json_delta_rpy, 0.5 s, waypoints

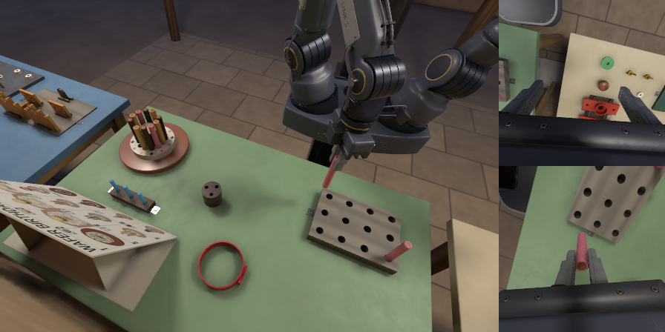R 385 -60 207, 0 1 -100, 92 39 1, 17. L 330 439 264, 0 0 -100, 0 100 0, 110. Base. Camera 813 -169 659, -61 -16 -78, -28 96 3

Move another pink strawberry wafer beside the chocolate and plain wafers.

{"right": {"position": {"x": -3.2, "y": -194.5, "z": 26.0}, "rotation": {"roll": -0.4, "pitch": 0.4, "yaw": -17.0}, "grip": 0.14}, "left": {"position": {"x": 0.0, "y": -0.6, "z": 0.3}, "rotation": {"roll": 0.1, "pitch": -0.1, "yaw": 0.0}}, "base": {"forward": 0.2, "left": 0.0, "turn_left": 0.0}}
